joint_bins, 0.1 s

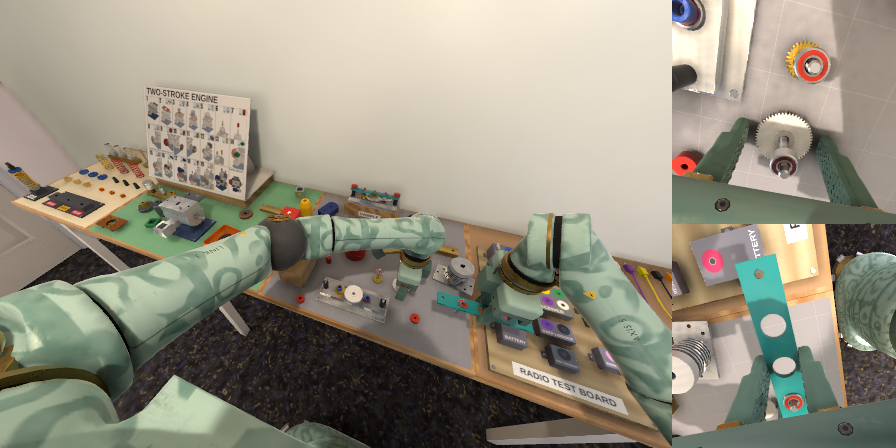R joints 50 31 -42 114 162 164 72, 440 -182 125, 0 1 -100, -100 0 0, 27. L joints 73 -2 -84 60 95 -100 3, 514 -33 13, 0 1 -100, 100 0 0, 63. Torso joints 303. Base. Head 20 45. Camera 157 28 561, 66 24 -71, 34 -94 0

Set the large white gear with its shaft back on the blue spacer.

128 128 128 128 128 128 128 0 128 128 128 127 128 128 128 53 128 128 128 128 128 128
